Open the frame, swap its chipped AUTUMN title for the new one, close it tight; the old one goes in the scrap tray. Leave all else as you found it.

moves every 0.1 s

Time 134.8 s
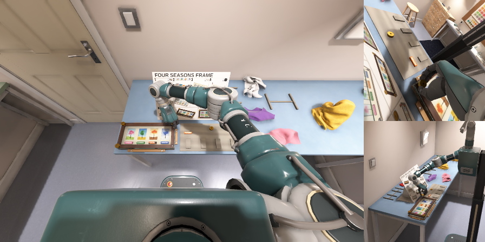C562 R486661336500600500548500412016t515532624i523563625m505564625r490543556l478542551e533585315 E500562

R510494498500513500500
R518498498500522500500t500510497m501494498
R524500497500530500500i499496499
R528500495500535500500
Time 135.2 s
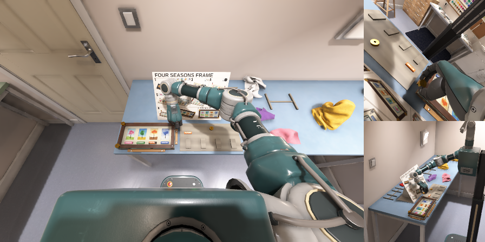C562 R494660335500600501514501401016t515532624i524562625m506564625r490543556l478542551e545586314 E500562

R530499495500537501500e553505489
R530499495500538501500t500509497e555503485
R529499496500538501500e553503481
R528500496499538501500e550503477
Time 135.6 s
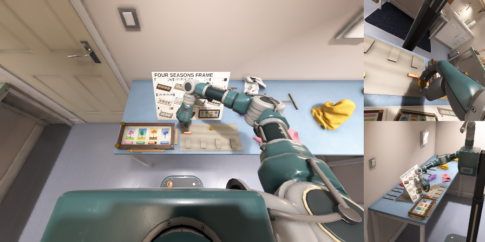C562 R507660334500600501458500409016t515532624i524562625m506564625r490543556l478542551e569588307 E500562

R528500496500537501500
R528500496500537500500
R529499496500538500500
R528499496500537501500
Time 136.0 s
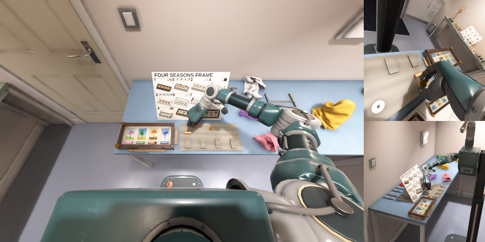C562 R520660333500600500415500447016t515532624i524562625m506564625r490543556l478542551e589588294 E500562

R524501496500534501500
R519504497500530501500e527494473
R513510498500520500500e515497483
R509517498500509500500e505503491
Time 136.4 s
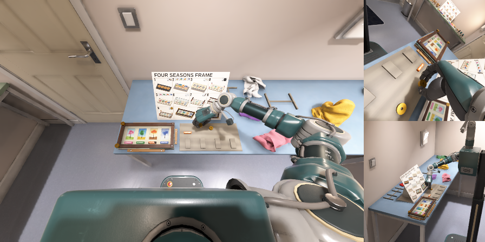C562 R528663332500600500402500481016t515532624i524562625m506564625r490543556l478542551e600587283 E500562

R504523499500503500500
R501526499
R499520499
R499512499
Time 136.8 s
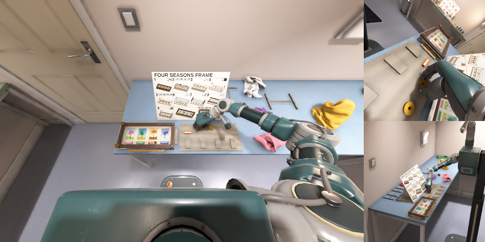C562 R529672332500600500401500483016t515532624i524562625m506564625r490543556l478542551e599591282 E500562

R499505499
hold
hold
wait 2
R499499499
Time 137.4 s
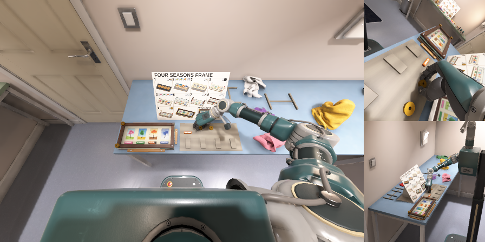C562 R529673332500600500401500483016t515532624i524562625m506564625r490543556l478542551e598591282 E500562

hold
hold
hold
R499500499t500505499i499498499m500496498
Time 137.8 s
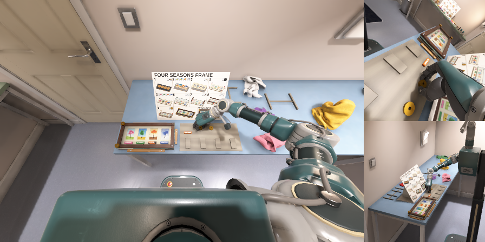C562 R528673332500600500402500483016t515532624i524562625m506564625r490543556l478542551e598591282 E500562

R499501499t500501500i500499500m500499500
R499502498t500499500i500501500m500501500
Rt500498500i500502500m500502500
R500502499t500498500i500503500m500502500
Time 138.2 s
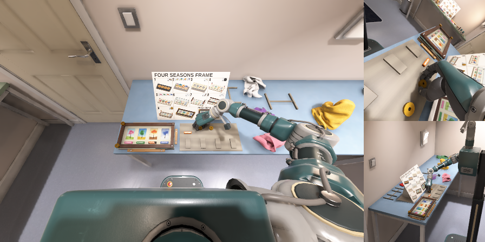C562 R528673332500600500402500483019t515530623i524563625m506566625r490543556l478542551e598591282 E500562

Rt500497500i500503500m500503500
Rt500496500i500504500
Rt500495501m500502500
Rt500495501i500504501
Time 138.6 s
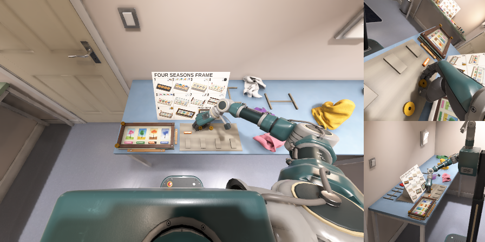C562 R528673332500600500402500483023t515529623i524566624m506568625r490543556l478542551e598591282 E500562

hold
Rt500495501
R500501498m500499500
R500499498
R500495498
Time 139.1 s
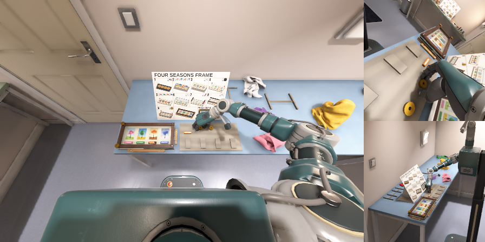C562 R529672332500600500402500483028t515525624i524568625m506568625r490543556l478542551e598591282 E500562

R499491499
R499488499t500502500i500499500
R499489499r500499502l500499501
Rt500501500m500501500r500498504l500499504
